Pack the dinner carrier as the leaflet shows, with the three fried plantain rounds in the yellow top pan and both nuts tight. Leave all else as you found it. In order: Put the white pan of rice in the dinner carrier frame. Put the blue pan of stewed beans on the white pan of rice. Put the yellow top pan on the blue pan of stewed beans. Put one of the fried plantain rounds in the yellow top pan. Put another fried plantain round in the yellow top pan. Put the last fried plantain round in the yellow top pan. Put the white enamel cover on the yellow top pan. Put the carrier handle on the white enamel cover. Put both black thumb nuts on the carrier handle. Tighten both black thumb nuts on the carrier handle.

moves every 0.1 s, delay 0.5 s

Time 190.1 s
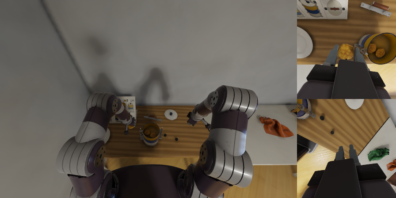C544 R581663358510595529564471571020e561552302 L467682366504595532598503480051e458567314

L545516502500507498500
L531512500500505499500
L516506500500503499500
hold
hold
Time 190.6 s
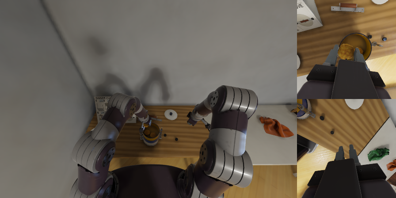C544 R581663358510595529564471571020e561552302 L500683369512595529591501459051e475570315

hold
hold
hold
hold
hold
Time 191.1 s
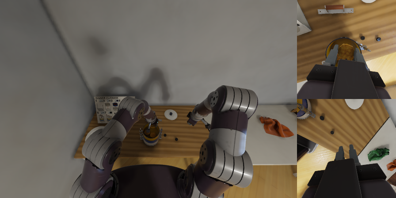C544 R581663358510595529564471571020e561552302 L511688370515595528588500453051e483577317

hold
L498499498
hold
L498499499
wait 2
L500510501
L500522502
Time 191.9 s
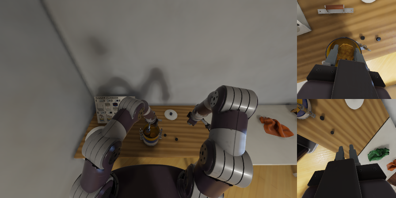C544 R581663358510595529564471571020e561552302 L511688369515595528588500453051e483577317

L499530501
L499532500
L499527499
L499520498
L499515498
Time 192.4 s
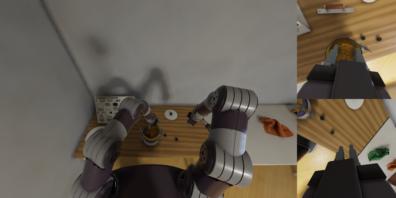C544 R581663358510595530564471571020e561552303 L511691370515595528588500453051e483579318

L499511499
L499506499
hold
hold
hold
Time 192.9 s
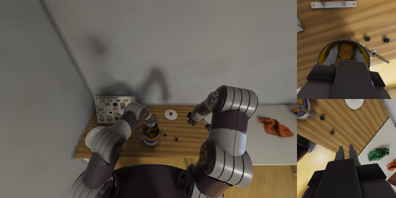C544 R581663358510595529564471571020e561552302 L511706371515595528588500453051e485591322

L499499499501500500508
hold
L499499498500500500500
hold
L500499499
hold
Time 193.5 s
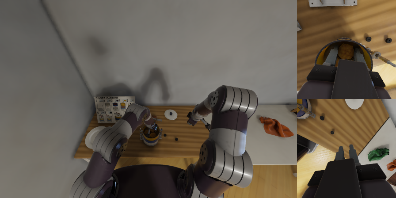C544 R581663358510595529564471571020e561552302 L511708371515595528588500453051e486594323

hold
hold
R493494504 L499486499
R485490510501500501509 L499472499
R473497520502505504500 L497461499
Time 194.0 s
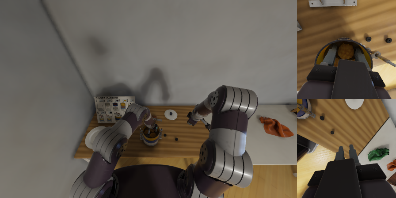C544 R581663358510595529564471571020e561552302 L511708371515595529588500453059e486594323

R462508529502511507521 L493458499500499500500
R455516536502516510500 L482458498500497500500
R452519539502520511509 L468461496499494500500
R452520538502523512500 L454469494499490500500
R451521537502526512500 L444478492500488500500
R453522536501529513500 L440483490500486500500
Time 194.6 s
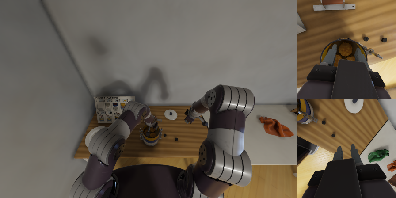C544 R575661363508595530567472569029e558552304 L511698370515595529588500453059e484585321

R457522533500529513500 L438484489499485501500
R468523524501520509500 L438485489499485501500
R481522514501509505500 L438485488500484500500
R492513505501503503500 L438485487500484500500
L438484486499483501500
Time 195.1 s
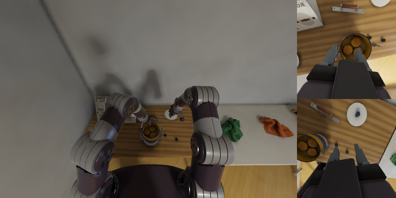C544 R550672384501595531592487537050e548564320 L492680368512594531594500465059e472568314

L437485486499482501500
L437485486500482501500
L437485485500482501500
L437485484499482501500
L437485484499482501500
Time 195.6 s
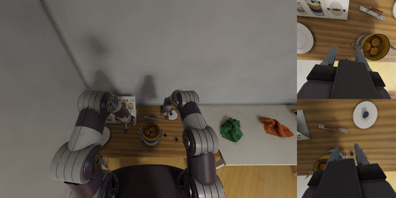C544 R537683395497595531600500508050e542577329 L461673362504594533600499492059e456559307

L438486483499481501500
L441487482499482501500
L446491482499484501500
L460500487500488501500
L475508491500492501500
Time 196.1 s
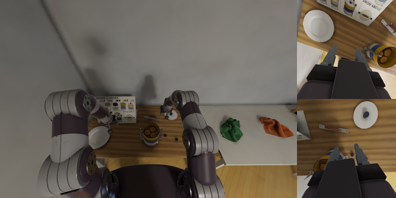C544 R537683395497595531600501508050e542577329 L429665356493595532597499524059e443553300

L488507495
hold
hold
hold
hold
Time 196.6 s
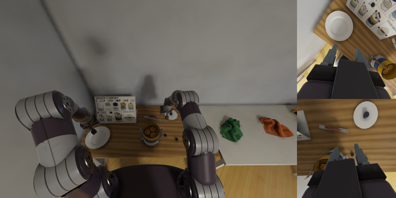C544 R537682395497595531600501508050e542577329 L401660348485595528586499551059e432551295

hold
L502499499
hold
hold
hold
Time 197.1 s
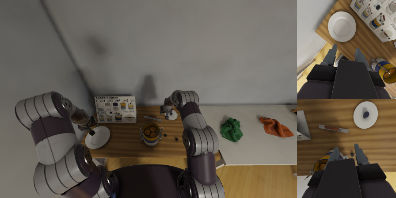C544 R537683395497595531600501508050e542577329 L398662347483595527585500553059e430553296

B503498500
B511492499
B522483499
B532475499
B541469499
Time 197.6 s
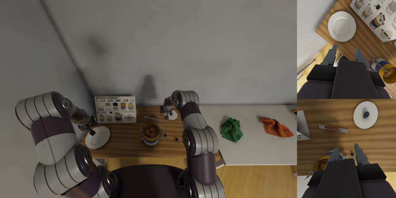C544 R537683395497595531600501508050e542577329 L398662347483595527585500553059e431553296

B546465498
L501500502 B548463498
R499499499 B546465499
B540469499
B532475499
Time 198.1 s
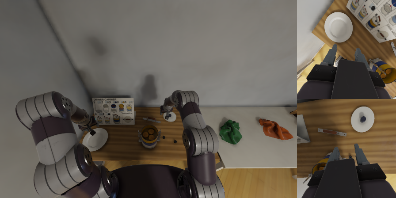C543 R538682396497595532600500508050e544578331 L399662348484595527585499553059e433553298

B523483499
B511492499
hold
hold
hold
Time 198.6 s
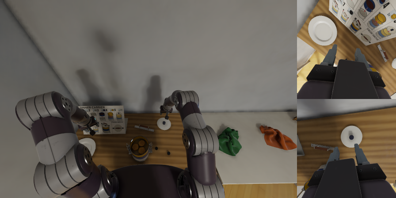C544 R536683394497595531600501508050e541577327 L398663346483595527585500553059e430553294

hold
hold
hold
hold
hold
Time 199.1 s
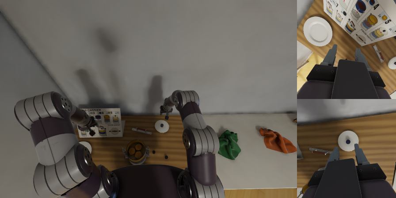C544 R537682395497595531600501508050e542577329 L398662346483595527585500553059e431552295

hold
R500512499
R501528500
R501544501500500499500
R501554501501500499500
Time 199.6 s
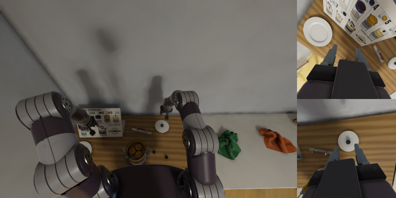C544 R537683395497595531600501508050e542577329 L398663347483595527585500553059e430553295

R501558499
R501555498
R501544498
R500531499
R500515499
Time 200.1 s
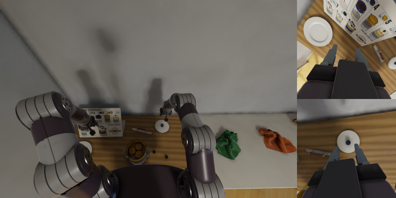C544 R537693396497595531600500508050e542586333 L398663347483595527585500553059e430553296

R501504499
hold
hold
hold
hold
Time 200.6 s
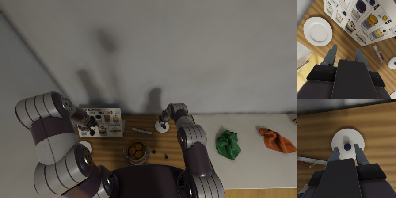C544 R537719396498595531600500508050e541608337 L398663347483595527585500553059e430553295

hold
R501509499
R501518499501500500497
R501521498
R501519498500501501494
R501518499
R501515499501500500500
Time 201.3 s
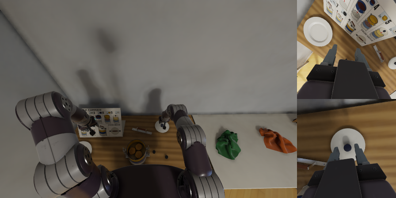C544 R537721396498595532600500508050e541609338 L398663347483595527585500553059e431553296

R500508499
hold
hold
hold
R501499499500500500460
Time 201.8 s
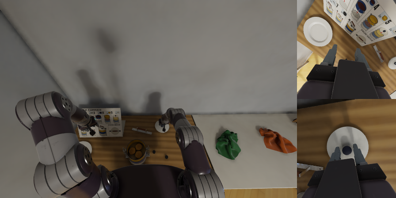C544 R537731396497595532600500507043e542619338 L398663347483595527585500553059e431553296

R501499499500500500460
R501499499500500500469
hold
hold
hold
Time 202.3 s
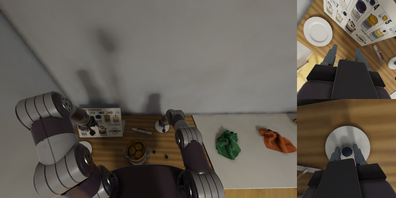C544 R537733396498595533600500508040e541621338 L398663347483595527585500553059e431553296

R499489496
R497477490500499500500
R492465480500498500500
R488458468499496500500
R484454460499495500500
R482455457499495500500
R482455455499494500500
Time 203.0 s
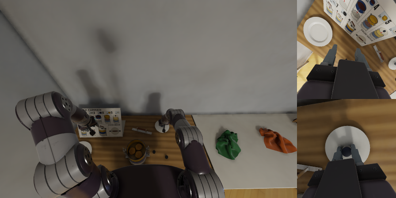C544 R536731395498594533600500508031e541619337 L398663347483595527585500553059e430553295

R481455455499493500500
R481454455499492500500
R481454455499492500500
R481456454499491500500
R480459453499490500500
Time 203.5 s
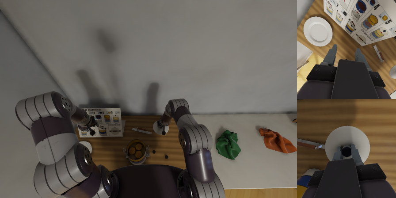C544 R529708377495594533599500516031e537593332 L398663347483595527585500553059e431553296

R480469451499489500500
R481482452499489500500
R484493462499490500500
R489499474499493501500
R495501486499496501500
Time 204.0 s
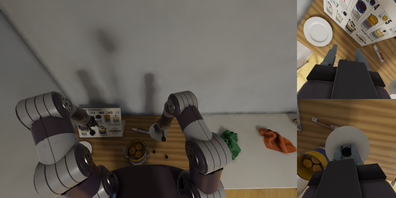C544 R519685353491594532595499530031e532567315 L398663347483595527585500553059e431553296

hold
R501499498
hold
hold
hold
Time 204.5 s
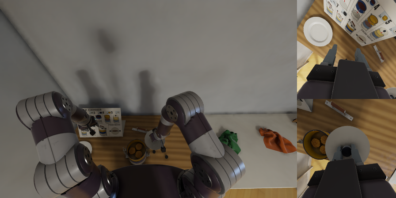C543 R511678335486595529589500545031e528557302 L398663347483595527585500553059e431553296

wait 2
R492499497500497500500
R483499494500494500500
R473499491500492500500
R467500490500490501500
R464500489500489501500
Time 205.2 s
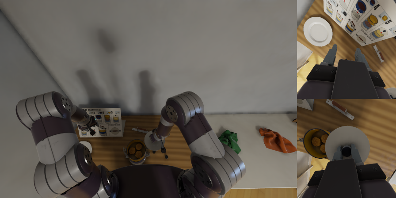C543 R511678334485595529589500546031e528557301 L398663347483595527585500553059e431553296

R464500489500488501500
R464500488500488501500
R464500489500488501500
R467501489500489500500
R472504490500491500500
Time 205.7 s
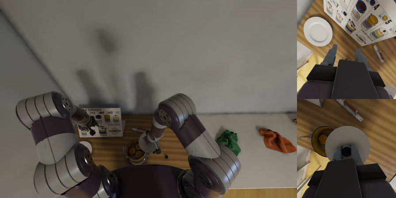C543 R498679331482595526582500557031e522558299 L398663347483595527585500553059e431553296

R482510493500494501500
R491516496
R498521497
R501523498
R501519499
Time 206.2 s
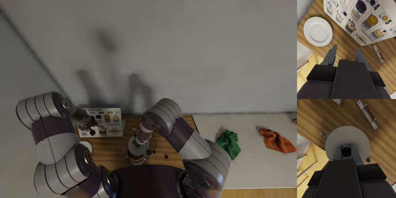C543 R479680326477595522569500573031e512560296 L398663347483595527585500553059e431553296

R502514499
R502510498
R501507499
R501504499
hold
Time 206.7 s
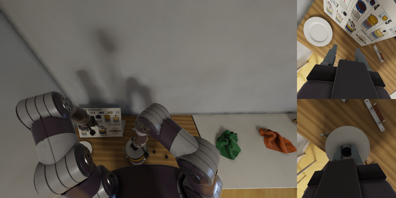C544 R475690325476595521566500575031e505568299 L398663347483595527585500553059e431553296

hold
hold
R501502500499500500513
hold
hold
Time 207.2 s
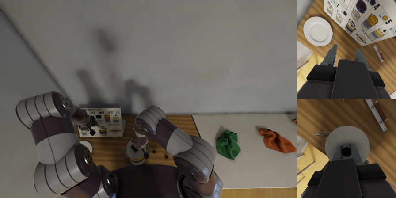C543 R475694325476594522566500575031e503573301 L398662348483595527585500553059e431553297

R501499499
hold
hold
hold
hold
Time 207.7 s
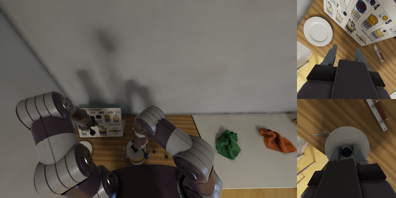C543 R475695325476595521566500575044e503573301 L398663347483595527585500553059e431553296

hold
R502487500 L507495502499504500500
R503473500 L513493504499509501500
R509464504501502500500 L521499506498518503500
R517462509500506500500 L528509509496527505497
R530467518500511500500 L532516511496533506500
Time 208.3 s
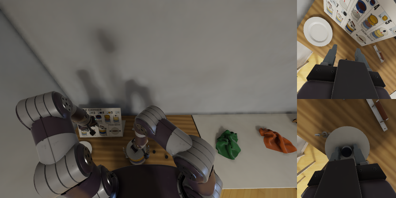C543 R475695325476595521566500575044e503573301 L398663347483595527585500553059e431553296

R541475526500515500500 L534520513497535506496
R549482529500517499500 L539525516498533506500
R553485529500518499500 L545528518500530505496
R555486529500519500500 L549530519502526504500
R557487528500519500500 L550531519502522502497
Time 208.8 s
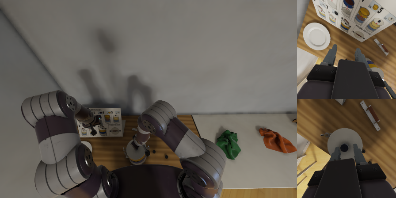C543 R479681327476595522569500573044e511562297 L406663351486595527595506530056e434553298

R559488526500519499500 L551530519501519501500e524529521
R560488525500519499500e518497506 L552531520501518501497e526531519
R560487523500519499500 L552531519498518501500e527531522
R560486522500519499500 L551531518495519501500e528530525
R560486522500518499500 L547529515491524503500
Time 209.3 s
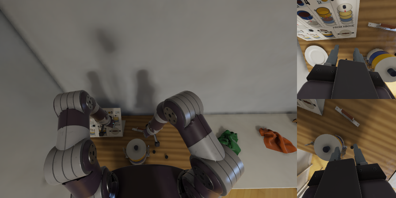C544 R502671341484595528587500548044e527554298 L427678359492595530595516473048e440562310

R560487519500517499500 L541525511490529504500
R558488517500517499500 L531519508491533505500
R552492514500515499500 L523514506493535505500
R537501509500511499500 L518511505494536504500
R522508505500507499500 L516512505494536503500
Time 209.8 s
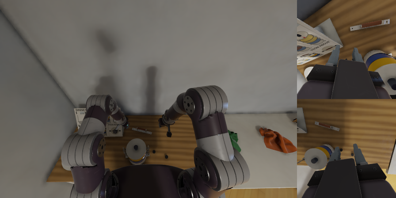C544 R531664354494595531599501516044e541549300 L452694370500596528579517441042e453577322

R511507501 L516514505494536503500
L517517505494534502500
R501499499501500499500 L514520504496526501500
L510520502497516500500
L505512500499507500500
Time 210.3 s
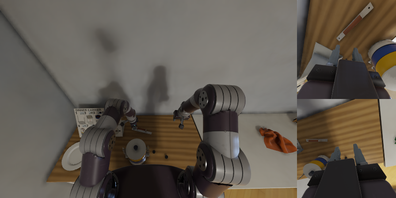C544 R557660362502595531599501490044e551550302 L468705375501599511529510405042e462590330

hold
hold
hold
hold
hold
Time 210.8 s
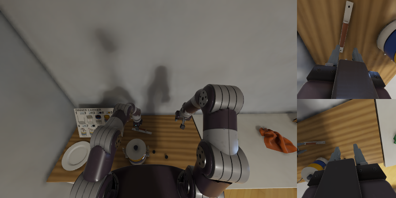C544 R560662363504595531599500487044e552551304 L476715377500600500477500403042e467604334

hold
hold
hold
R498499499 L499499499
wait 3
L499508505
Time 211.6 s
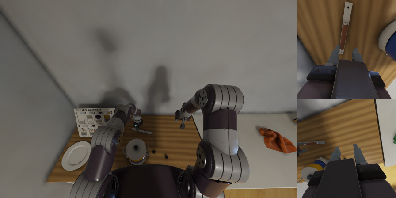C544 R560662363504595531599500487044e552551304 L477716377500600500476500403042e468605334

L498516510500500500496
R499499499 L498520510
L499520506500500500492
L500519503
L500515500
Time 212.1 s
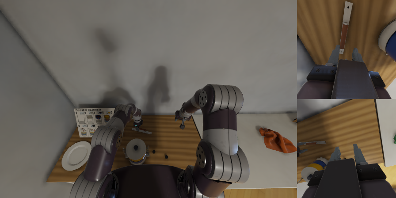C544 R560662363504595531599500487044e552551304 L476716377500600500476500403042e468605334

L500508499
hold
hold
hold
L499500499501501500468
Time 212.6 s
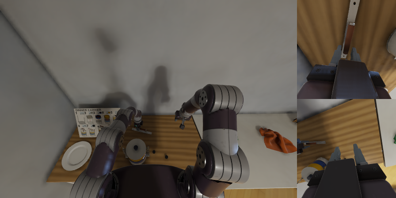C544 R560662363504595531599500487044e552551303 L476726381500600499476499403032e467618335

hold
L500499499500500500500
hold
hold
hold
L498490498
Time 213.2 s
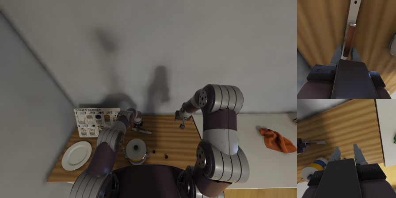C544 R560662363504595531599500487044e552551304 L476729381500600500475500403030e467620335

L496479498500499500500
L492467498500497500500
L488458497500495500500
L484451496499493500500
L481447496499492500500
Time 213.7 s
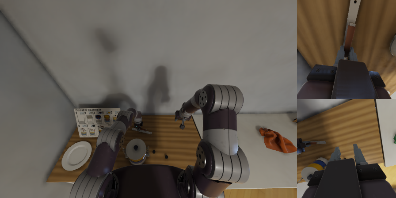C544 R560662363504595531599500487044e552551304 L476728381500600500475500403017e467620335

L479446496499491500500
L479446496499491500500
L479446495499491500500
L480447496499491500500
L482452496499492500500
